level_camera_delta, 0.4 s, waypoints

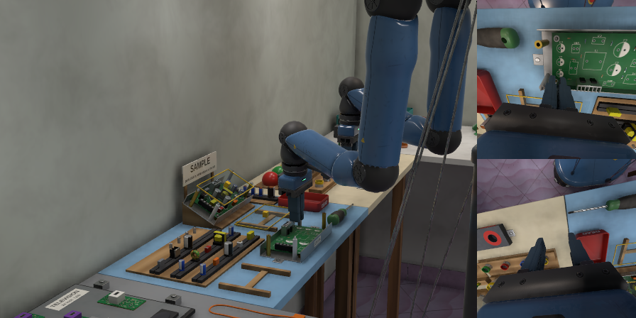R 326 533 2058, 0 100 0, -43 0 -90, 46. L 149 606 1793, 5 99 10, -57 11 -81, 8. Base. Camera 650, 0 24 97, 100 1 0

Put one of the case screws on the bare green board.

L501512500500500500493 B500500500
